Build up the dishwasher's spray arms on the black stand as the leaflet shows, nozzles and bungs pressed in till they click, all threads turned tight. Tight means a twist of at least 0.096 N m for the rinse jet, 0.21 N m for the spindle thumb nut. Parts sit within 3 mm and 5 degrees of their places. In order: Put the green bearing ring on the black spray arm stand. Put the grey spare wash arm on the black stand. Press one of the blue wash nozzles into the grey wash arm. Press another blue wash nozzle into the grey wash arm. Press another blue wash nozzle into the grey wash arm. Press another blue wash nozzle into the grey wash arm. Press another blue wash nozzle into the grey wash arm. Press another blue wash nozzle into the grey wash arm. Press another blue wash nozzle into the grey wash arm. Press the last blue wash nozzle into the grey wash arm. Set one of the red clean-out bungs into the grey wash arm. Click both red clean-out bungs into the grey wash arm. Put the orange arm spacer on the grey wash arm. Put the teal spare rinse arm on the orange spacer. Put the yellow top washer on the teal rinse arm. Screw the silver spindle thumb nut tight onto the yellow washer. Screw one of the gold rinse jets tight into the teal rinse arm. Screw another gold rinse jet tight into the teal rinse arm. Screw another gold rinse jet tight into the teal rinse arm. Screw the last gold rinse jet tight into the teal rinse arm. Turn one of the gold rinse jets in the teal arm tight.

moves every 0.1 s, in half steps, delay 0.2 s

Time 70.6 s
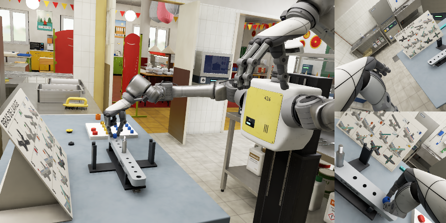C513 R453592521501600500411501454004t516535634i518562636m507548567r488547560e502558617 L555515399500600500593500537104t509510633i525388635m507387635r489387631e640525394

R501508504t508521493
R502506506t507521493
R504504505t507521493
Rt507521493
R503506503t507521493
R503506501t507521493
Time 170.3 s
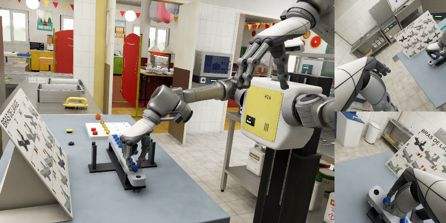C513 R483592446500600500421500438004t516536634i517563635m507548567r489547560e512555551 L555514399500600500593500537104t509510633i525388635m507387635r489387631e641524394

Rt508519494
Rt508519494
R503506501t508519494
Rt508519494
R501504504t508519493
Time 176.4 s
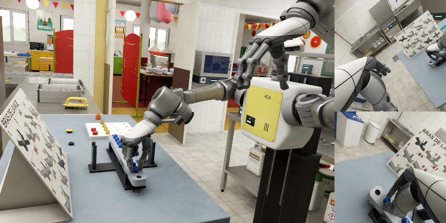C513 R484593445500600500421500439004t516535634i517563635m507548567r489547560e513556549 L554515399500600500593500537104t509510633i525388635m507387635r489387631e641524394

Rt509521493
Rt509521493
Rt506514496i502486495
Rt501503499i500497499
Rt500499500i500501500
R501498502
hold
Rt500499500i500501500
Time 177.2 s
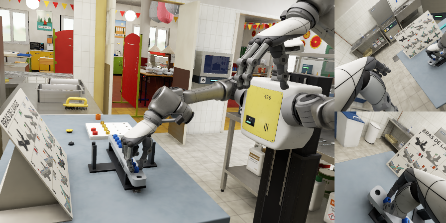C513 R484592445500600500421500439007t516533634i517565635m507548568r489547560e513556550 L554515399500600500593500537104t509510633i525388635m507387635r489387631e641524394

R501492504t499497500i499504500
R501476504t499493500i499509500m500499505r500498504
R498458507t499492500i500510500r500497507
R493450520t499495500i500507500m500499508r500497507
R482450537m500500506r500499506
R469456561500502500500m500500506r500500504
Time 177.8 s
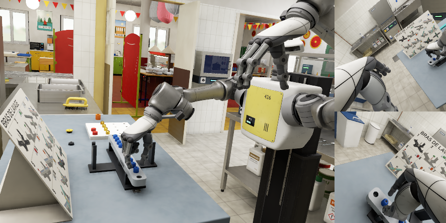C513 R484588445500600500421500439018t515526634i516573635m507547572r489545564e512553550 L554515399500600500593500537104t509510633i525388635m507387635r489387631e641524394

R459466579500504500500m500500502e470486563
R455472590500506500500m500500502
R452472593r500500501
R452474593502504499500
R452480593502506499500
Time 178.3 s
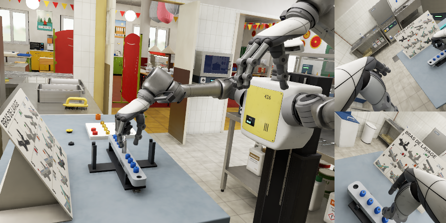C513 R474577462499600499419499441021t514524634i516577635m507547579r489544571e505549565 L554515399500600500593500537104t509510633i525388635m507387635r489387631e641524394

R451492596m500500501e484500572
R451504596501504497500e488502577
R451512596499506498500
R452518593500506500500
R452520593
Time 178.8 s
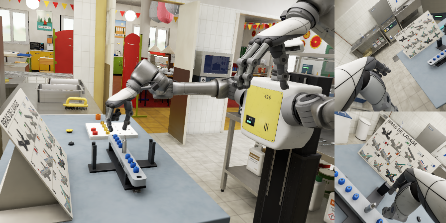C513 R461574488500600500417500444021t514524634i516577635m507546580r489544571e500549586 L554515399500600500593500537104t509510633i525388635m507387635r489387631e641524394

R452520593500504500500
R452520593500506500500
R452520593502506499500e508506561
R452520593500506500500e510504560
R451520596500504500500e511504558
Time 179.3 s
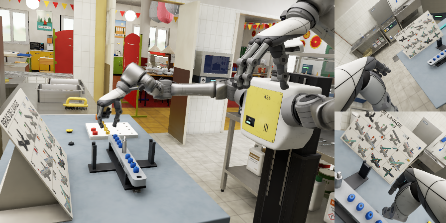C513 R447580513500600500414500448021t514524634i516577635m507546580r489544571e501554607 L554515399500600500593500537104t509510633i525388635m507387635r489387631e641524394

R452520593500504500500
R452520593500506500500
R454520592
R456522587500504500500
R464528569
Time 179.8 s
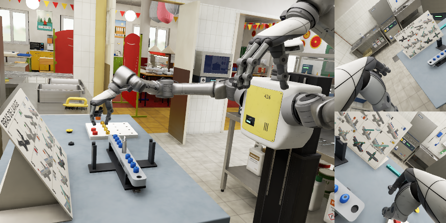C513 R433586538500600500412500452021t514524634i516577635m507546580r489544571e504555623 L554515399500600500593500537104t509510633i525388635m507387635r489387631e642524394

R477536547501502502500
R489548528
R496550512
R500540504
R503524501
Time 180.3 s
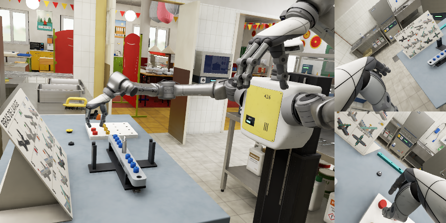C513 R424595554500600500411500454021t514524634i516577635m507546580r489544571e507558631 L554514399500600500593500537104t509510633i525388635m507387635r489387631e641524394

R503510501
hold
hold
hold
hold
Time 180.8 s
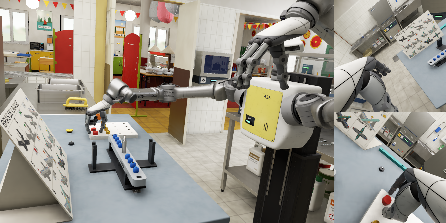C513 R424602555500600500411500454021t514524634i516577635m507546580r489544571e508562631 L554515399500600500593500537104t509510633i525388635m507387635r489387631e641524394

R502498499
R501500497
R502500499
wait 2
Rt501503500i500497500
R503498501500502500500t501505500i500495500e496494495
Rt501505500i500495500
Rt501504500i500495500
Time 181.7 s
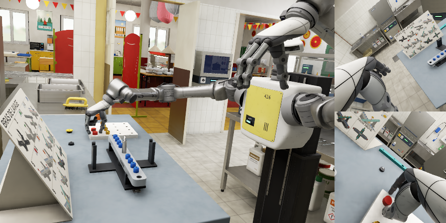C513 R424602554500600500411500454020t514525634i516576635m507546580r489544571e507562630 L554514399500600500593500537104t509510633i525388635m507387635r489387631e641524394

Rt501504500i500495500
Rt501504500i500495500
Rt500504500i500494500
R501496502t500505499i501493498
R501486502t501516495i503483494m500500497r500500497
